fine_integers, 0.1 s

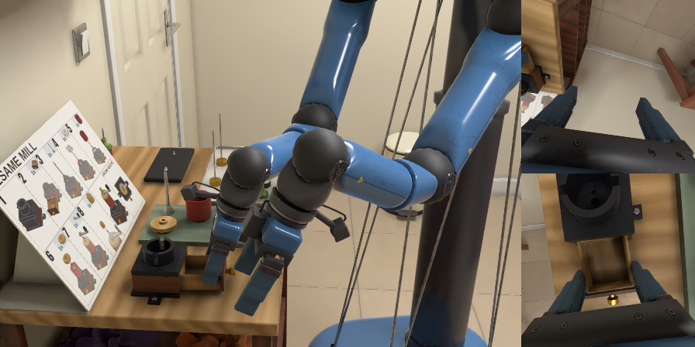R 647 7 903, 27 -20 -94, -60 -80 -1, 71. L 739 262 1048, 41 -22 -88, 55 83 5, 94. Base. Camera 1151 876 1592, -52 -73 -44, -81 59 -1
64736,721,90272,28445,-9523,4977,7091,73941,26190,104802,7787,25448,-1217,9400,0,0,0

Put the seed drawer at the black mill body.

65116,507,90332,28284,-9720,4878,6092,73916,26153,104833,7789,25446,-1212,9400,-9,0,2
